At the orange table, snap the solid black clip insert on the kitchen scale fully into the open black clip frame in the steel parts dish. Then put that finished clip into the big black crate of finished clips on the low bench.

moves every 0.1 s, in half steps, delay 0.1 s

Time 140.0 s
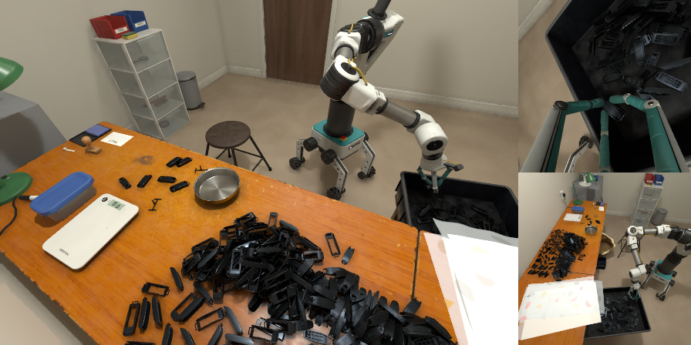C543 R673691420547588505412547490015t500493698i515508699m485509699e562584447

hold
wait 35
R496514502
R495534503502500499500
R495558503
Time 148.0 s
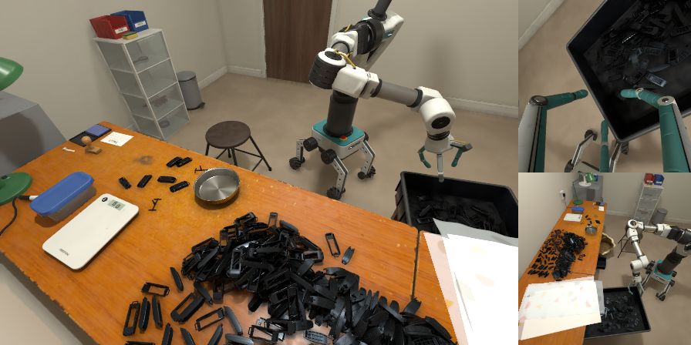C543 R667669420547588505412547491074t500456699i538522699m462522700e552576451

hold
hold
hold
hold
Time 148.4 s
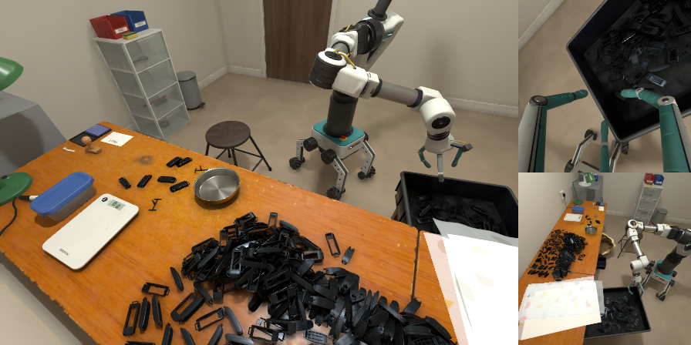C543 R667668420547588505412547491074t500456699i538522699m462522700e552576451

hold
hold
hold
hold
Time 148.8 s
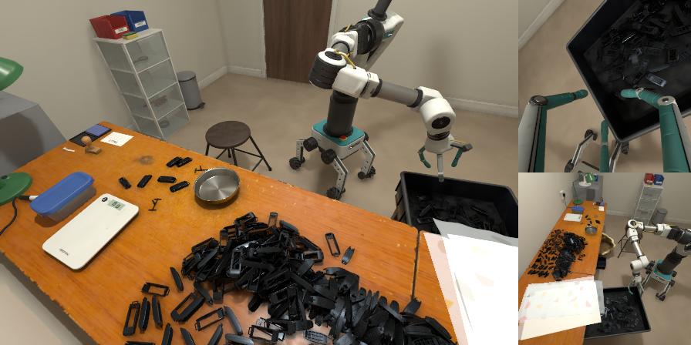C543 R667668420547588505412547491074t500456699i538522699m462522700e552576451

done
